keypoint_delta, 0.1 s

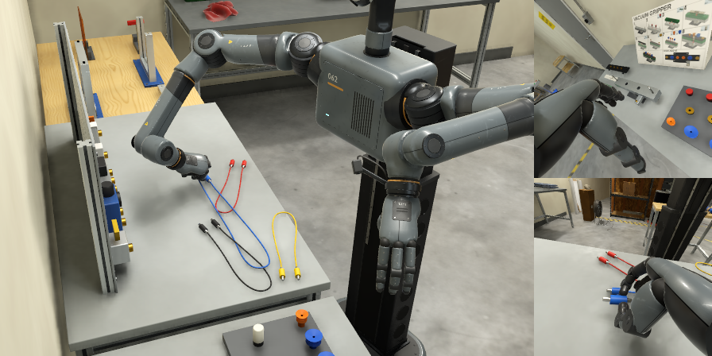R -206 1033 1618, -9 87 49, 98 0 19, 2, tips 17 32 108, 25 56 109, 6 44 67, -13 41 59. L 240 772 896, 0 100 0, 13 0 99, 96, tips 17 13 122, 29 -106 123, 6 -107 125, -18 -107 121. Base. Camera 1075, 1 54 84, 100 -2 0

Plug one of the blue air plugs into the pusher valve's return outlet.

R500500500504500501495500500t502506497i499493497m500500497r500501498 L500500500 B500500500
